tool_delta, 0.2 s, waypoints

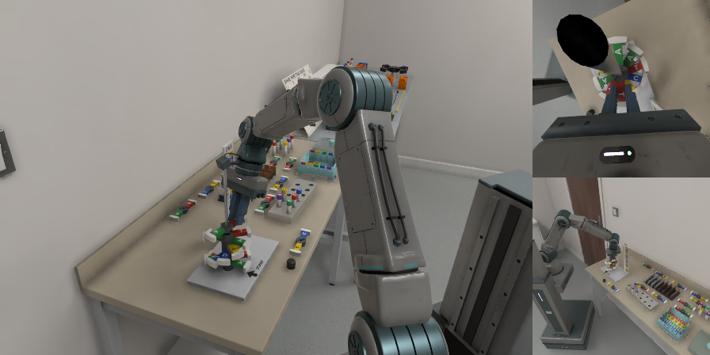R -67 544 826, -22 94 -26, -77 0 64, 14. Base. Camera 1491, 1 46 89, 100 -2 0

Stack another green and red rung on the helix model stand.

R498500507500500500486 B500500500
